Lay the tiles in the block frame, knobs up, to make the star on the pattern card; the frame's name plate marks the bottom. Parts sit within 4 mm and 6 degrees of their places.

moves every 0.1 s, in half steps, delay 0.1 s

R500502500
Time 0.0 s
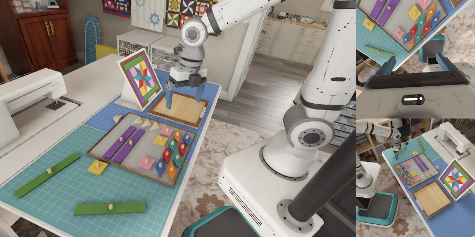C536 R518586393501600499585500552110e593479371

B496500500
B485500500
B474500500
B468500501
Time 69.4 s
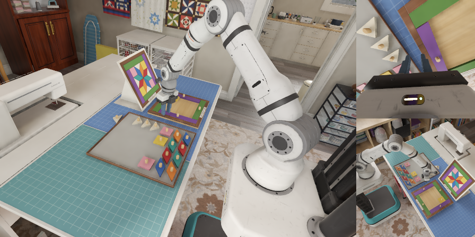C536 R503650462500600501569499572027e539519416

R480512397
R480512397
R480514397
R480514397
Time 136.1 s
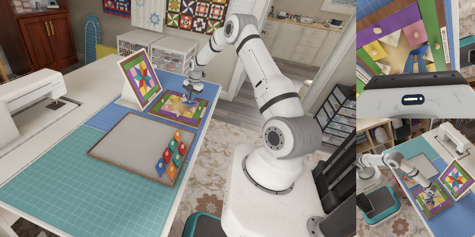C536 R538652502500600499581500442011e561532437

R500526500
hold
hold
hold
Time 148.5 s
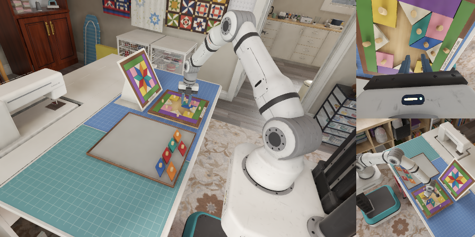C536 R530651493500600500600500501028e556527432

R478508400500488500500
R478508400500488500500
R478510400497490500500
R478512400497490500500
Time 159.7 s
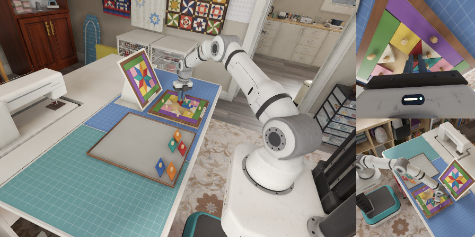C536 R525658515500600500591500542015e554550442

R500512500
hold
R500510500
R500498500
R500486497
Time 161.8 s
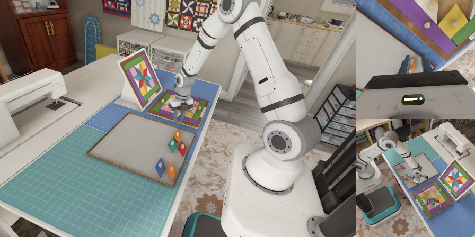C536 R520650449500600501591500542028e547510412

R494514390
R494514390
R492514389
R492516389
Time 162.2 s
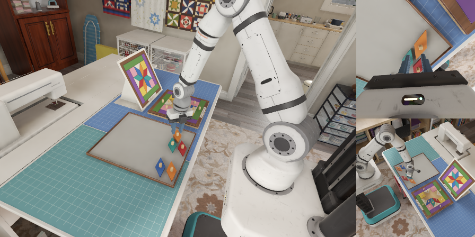C536 R519650425500600501591500542028e542505401

R492516389
R492516389
R491516390
R492518396
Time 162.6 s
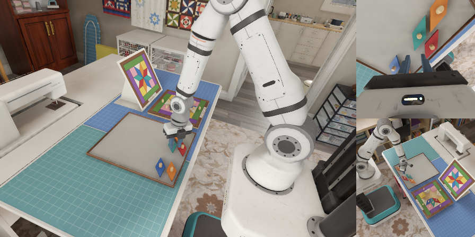C536 R517651401500600501591499542028e535502389

R494518411
R496520431
R498518459
R498518480
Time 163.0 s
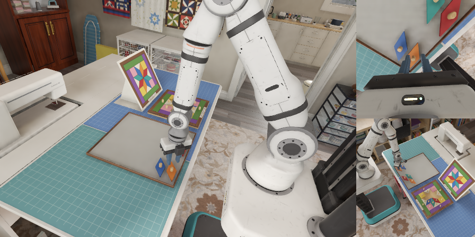C536 R516652382500600500591500542028e529502376

hold
R500514497
hold
hold
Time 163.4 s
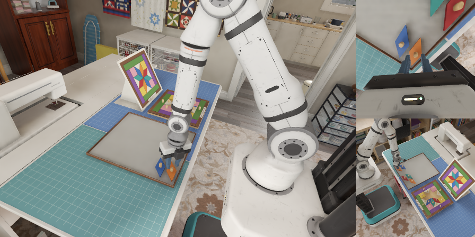C536 R516653379500600500591500542028e527503375

R500522500
R500532500
R500538500
R500536500500500500472
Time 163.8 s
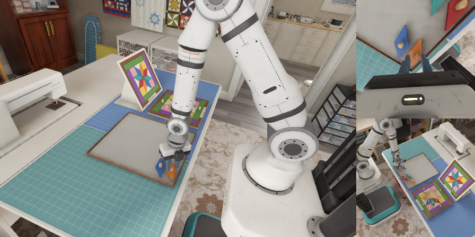C536 R516656379500600500591500542028e525505375

R500528500
R500520500
hold
hold
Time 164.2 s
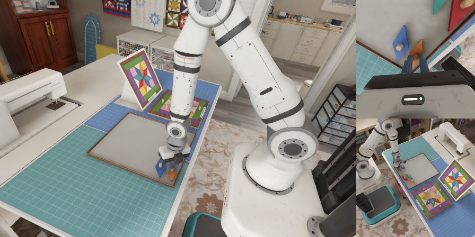C536 R516659379500600500591500542013e522508377

hold
hold
R502496501
R502480501
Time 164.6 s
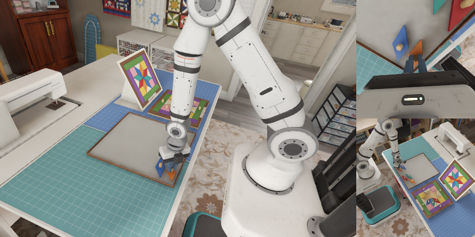C536 R516658379500600500591500542011e522508377

R502468504
R501466511500498500500
R500476531500494500500
R502490554500492500500
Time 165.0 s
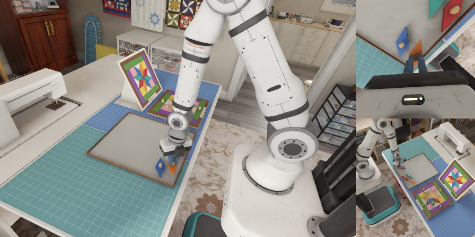C536 R516649381500600500590500543011e530501375

R499500578500488500500
R501502595500484500500
R501504603501482498500
R502506606501482498500
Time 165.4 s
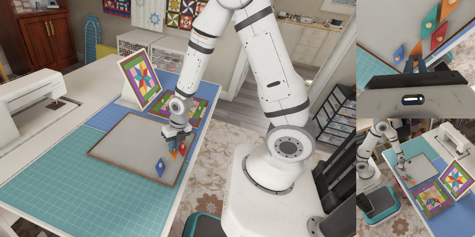C536 R516647398500600499586501552011e537499384

R500508608503482500500
R500510608503480500500
R502510606501480498500
R500510605500482500500
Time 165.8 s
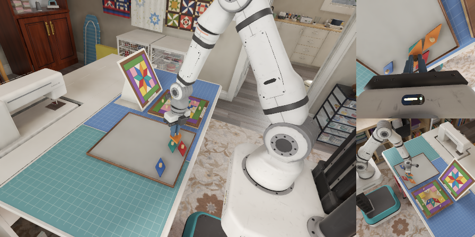C536 R516646422500600500577500564011e542502396

R499510607502482501500
R502510606503482500500
R502510606501482498500
R500512605501482498500
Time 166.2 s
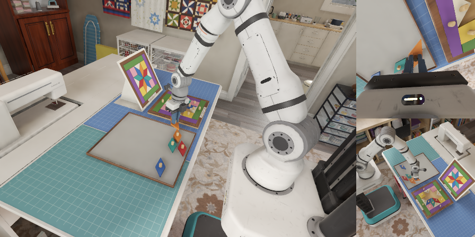C536 R516646445500600500568500574011e545507407

R499512607500482500500
R500512605502482501500
R502512606503482500500
R502514606501482498500
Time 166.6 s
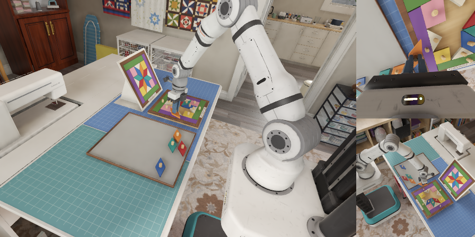C536 R516646468500600499557501582011e547514417

R500514605500482500500
R499516604502482501500
R500514599503484500500
R500516592501484498500
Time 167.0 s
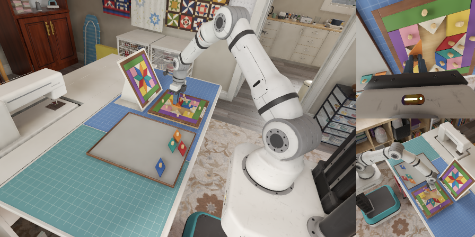C536 R516647490500600500545501589011e549526428

R501518579500486500500
R500522565502488501500
R500526547502492501500
R500532531
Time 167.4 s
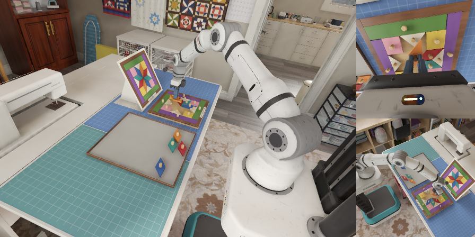C536 R516648507500600500536500593011e550539435

R500538518500498500500
R501538508
R500532503
R500526500
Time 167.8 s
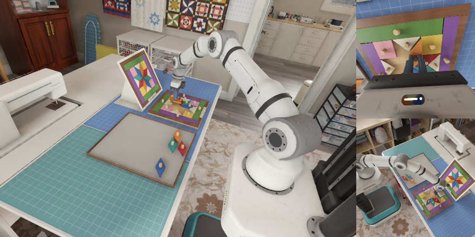C536 R516654510500600499535501594011e549546439

hold
hold
hold
R498512499
R498514499
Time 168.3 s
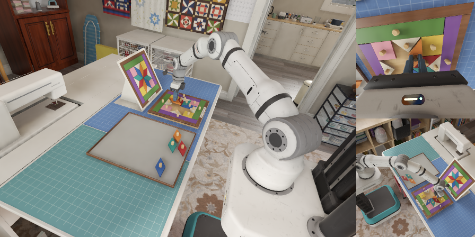C536 R516655510500600500535500594011e549547439

R498516499
R500520500
R500522500
R499522502
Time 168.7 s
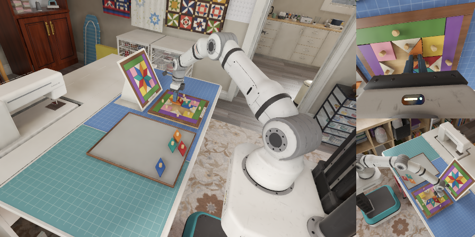C536 R516656510500600499535501594011e549548439

R499518502
R499518502
hold
hold
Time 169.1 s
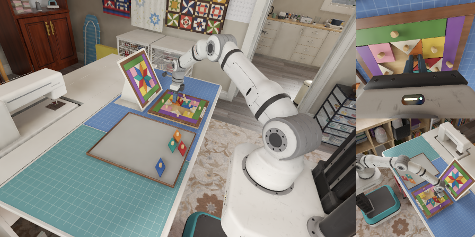C536 R515658510500600499535501594011e549550439

hold
R501512498501500498517
hold
R500512500
hold
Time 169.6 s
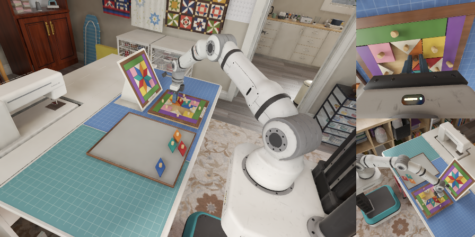C536 R516658510500600500535500594022e549550439

hold
hold
R500504500
R500492500
R500484497
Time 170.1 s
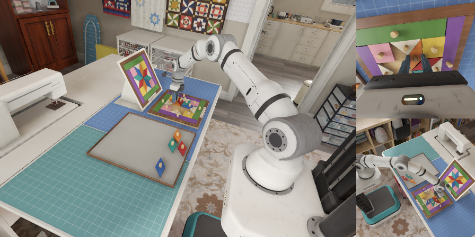C536 R515658510501600500535500594028e549549439

R501486493
R500492479
R497500458
R495502435
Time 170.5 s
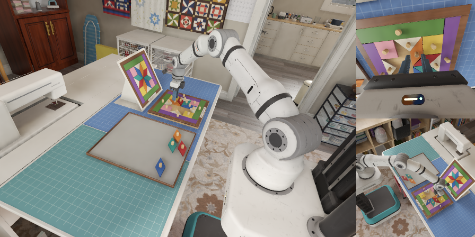C536 R515652508500600500535500594028e549544437

R493504415499498502500
R491506403
R490508397500498500500
R492508396500498500500
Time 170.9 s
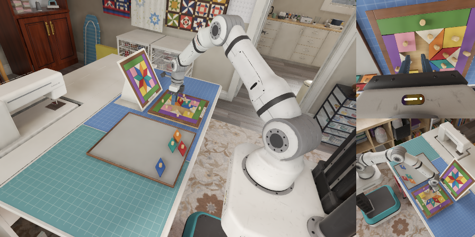C536 R514651491500600500534500594028e547531430

R492508396500496500500
R490510394
R489510396
R490510397497498500500
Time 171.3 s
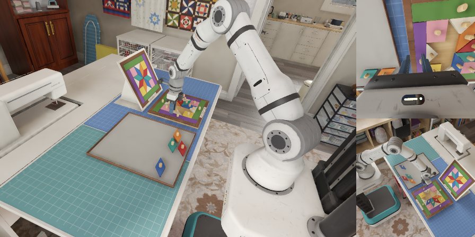C536 R512650468500600501532499595028e544519420

R492510396497496500500
R492512396
R492512396500498500500
R492514396
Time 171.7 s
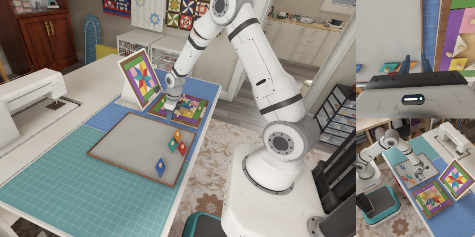C536 R510650446500600500530500595028e541512409

R492514396498498499500
R490514397497496500500
R490516394
R490516394499498502500
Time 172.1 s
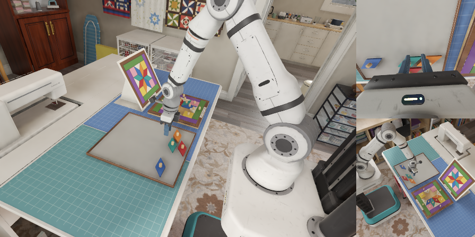C536 R508650423500600500529500596028e536507399

R492516396500498500500
R490516397500498500500
R490516400499498502500
R493518410497498500500
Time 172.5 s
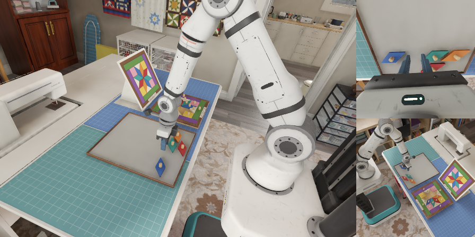C536 R506651401500600501527499596028e530505386

R494518427498498499500
R494518448
R496518471
R500516487
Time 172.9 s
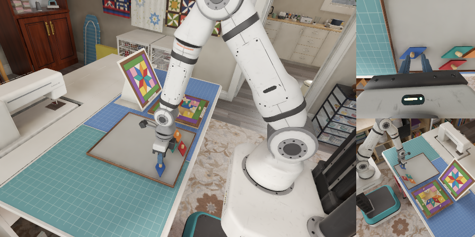C536 R504652385500600501526499597028e526504376

hold
hold
hold
R499522502
